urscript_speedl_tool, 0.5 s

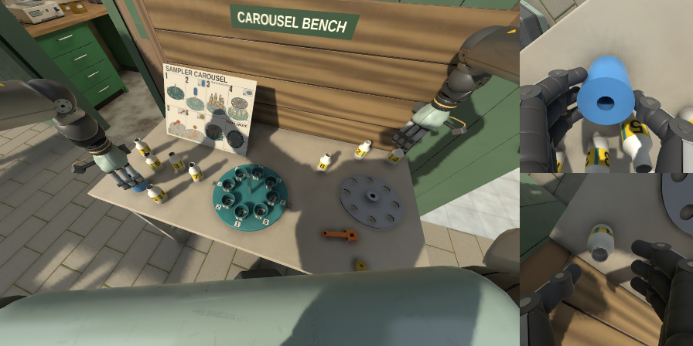R 554 457 475, 0 100 0, -89 0 -45, 53, tips 0 -36 145, 23 35 146, 0 35 146, -23 35 146. L -464 519 355, -1 100 0, -59 0 81, 49, tips 0 34 145, 23 -28 147, 0 -33 147, -23 -28 147. Base. Camera 586, 0 81 58, 100 0 0

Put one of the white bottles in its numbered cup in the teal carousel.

speedl(in_tool([0.000, 0.001, 0.000, 0.00, 0.00, 0.00]), a=5) # right
rq_move(146) # right
set_thumb([0.000, 0.000, 0.000]) # right
set_index([0.000, 0.000, 0.000]) # right
set_middle([0.000, 0.000, 0.000]) # right
set_ring([0.000, 0.000, 0.000]) # right
speedl(in_tool([-0.059, -0.052, -0.171, 0.00, 0.00, 0.00]), a=5) # left
rq_move(190) # left
set_thumb([0.000, -0.023, -0.006]) # left
set_index([0.000, 0.014, -0.004]) # left
set_middle([0.000, 0.017, -0.003]) # left
set_ring([0.000, 0.014, -0.003]) # left
set_base([0.000, 0.000, 0.000])
